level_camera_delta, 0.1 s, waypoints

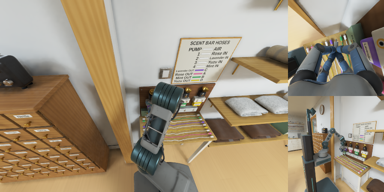R 52 667 499, -40 90 14, 80 27 54, 5, tips 0 -13 156, 16 0 156, 0 10 158, -11 0 158. Base. Camera 811, 0 66 75, 100 0 0

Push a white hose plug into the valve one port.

R510457488499518506495t500522486i467500477m500463471r536500472 B500500500
